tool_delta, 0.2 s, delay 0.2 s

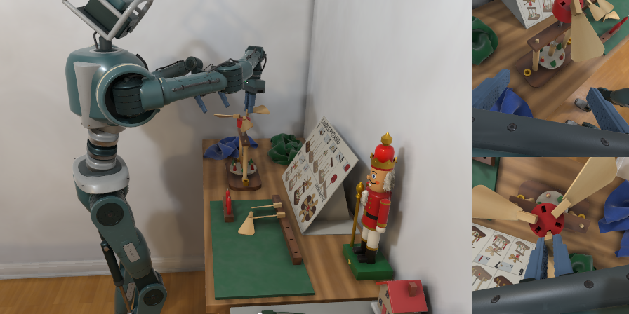R 56 488 1583, -8 99 -8, -58 2 81, 10. L -77 515 1698, 46 74 -49, -73 0 -68, 110. Base. Camera 773, 0 40 92, 100 -1 0

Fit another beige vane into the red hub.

R498499510499499500490 L500500500 B500500500
